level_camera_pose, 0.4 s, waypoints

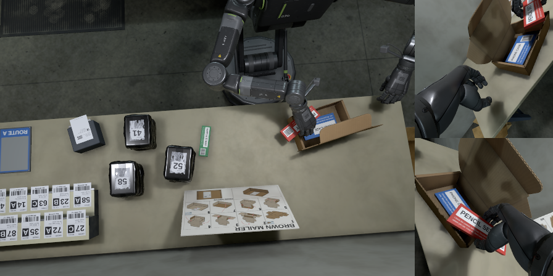R 393 1222 257, 0 100 0, 65 1 -76, 52, tips 15 14 124, 21 81 125, 4 81 125, -13 81 122, -28 78 109. L 720 1185 372, 6 99 -11, 29 9 95, 30, tips 15 -25 124, 21 -69 125, 4 -70 125, -13 -70 122, -27 -71 109. Base. Camera 1339, 0 99 15, 100 0 0
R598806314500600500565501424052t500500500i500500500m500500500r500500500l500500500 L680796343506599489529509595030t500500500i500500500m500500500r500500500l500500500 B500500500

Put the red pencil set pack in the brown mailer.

R627805316500600500531500405038t500522496i500488499m500493499r500497500
